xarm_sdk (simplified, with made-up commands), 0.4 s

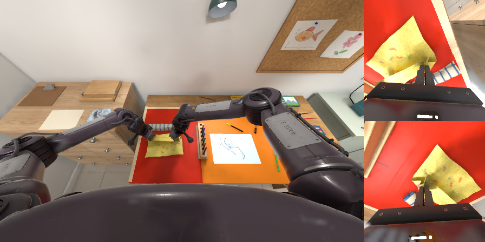R 481 35 819, 14 16 -98, -74 67 0, 2. L 477 201 823, 17 -13 -98, 60 80 0, 2. Base. Head 0 56. Camera 128 2 1529, 56 0 -83, 0 -100 0
right.set_servo_cartesian([480.6, 34.7, 819.5, 179.9, 12.1, -132.1])
right.set_gripper_position(17)
left.set_servo_cartesian([477.3, 200.5, 823.5, -179.9, 12.1, 142.9])
left.set_gripper_position(16)
base.move(0.0, 0.0, 0.0)
head.move(0.0, 56.0)

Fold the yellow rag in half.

right.set_servo_cartesian([462.9, 33.2, 815.1, 179.9, 12.1, -131.1])
right.set_gripper_position(0)
left.set_servo_cartesian([452.7, 198.2, 820.0, -179.8, 11.7, 144.1])
left.set_gripper_position(0)
base.move(0.1, -0.1, 0.0)
head.move(-0.1, 56.0)
